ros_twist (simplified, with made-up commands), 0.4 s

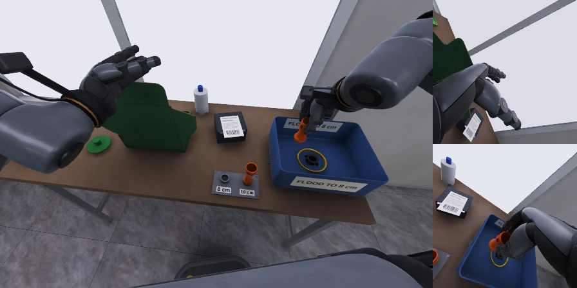R 425 -292 244, 0 0 -100, 94 -33 0, 28, tips 17 23 123, 25 67 125, 6 69 124, -14 43 56. L 493 90 406, 51 -85 14, -84 -47 26, 96, tips 17 13 122, 29 -106 123, 6 -107 125, -18 -107 121. Base. Camera 126 -10 571, 62 -8 -78, -13 -99 0

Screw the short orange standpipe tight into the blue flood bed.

right_twist: {linear: {x: 0.017, y: -0.205, z: -0.040}, angular: {x: -0.02, y: 0.00, z: -0.44}}
right_gripper: {position: 0.013}
right_thumb: {thumb_x: 0.000, thumb_y: 0.000, thumb_z: 0.000}
right_index: {index_x: 0.000, index_y: 0.000, index_z: 0.000}
right_middle: {middle_x: 0.000, middle_y: 0.000, middle_z: 0.000}
right_ring: {ring_x: 0.000, ring_y: 0.000, ring_z: 0.000}
left_twist: {linear: {x: 0.000, y: 0.000, z: 0.000}, angular: {x: 0.00, y: 0.00, z: 0.00}}
left_gripper: {position: 0.096}
left_thumb: {thumb_x: 0.000, thumb_y: 0.000, thumb_z: 0.000}
left_index: {index_x: 0.000, index_y: 0.000, index_z: 0.000}
left_middle: {middle_x: 0.000, middle_y: 0.000, middle_z: 0.000}
left_ring: {ring_x: 0.000, ring_y: 0.000, ring_z: 0.000}
cmd_vel: {linear: {x: 0.000, y: 0.000}, angular: {z: 0.000}}
